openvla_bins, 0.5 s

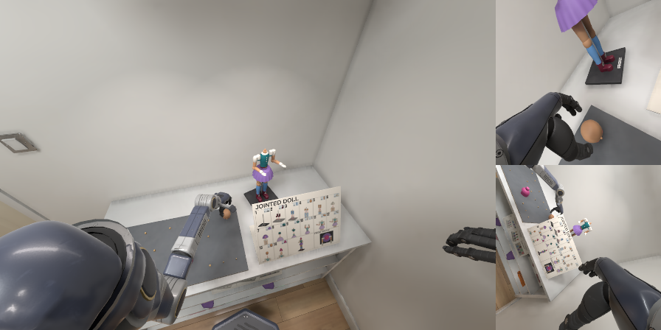R 456 200 306, 27 55 80, -62 -53 57, 96, tips 15 -12 123, 21 106 124, 4 106 125, -13 107 122, -28 104 102. L -118 228 868, 0 73 68, -29 65 -70, 62, tips 15 -8 125, 24 -85 126, 6 -85 126, -10 -40 66, -22 -40 59. Base. Camera 849, 0 -74 -68

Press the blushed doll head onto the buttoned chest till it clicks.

128 128 128 128 128 128 255 128 128 128 128 128 128 128 128 128 128 128 128 128 128 128 128 132 131 127 128 128 166 128 128 128 128 128 128 128 128 128 128 128 128 128 128 128 128 128 128
